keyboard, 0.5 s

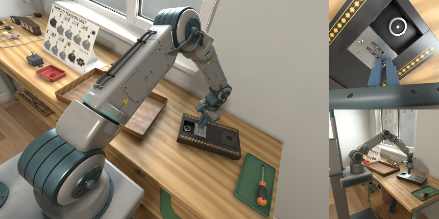R 300 597 548, 0 100 0, -61 0 79, 7. Base. Camera 662, 13 69 71, 98 -18 0

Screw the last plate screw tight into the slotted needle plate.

> e57 x7
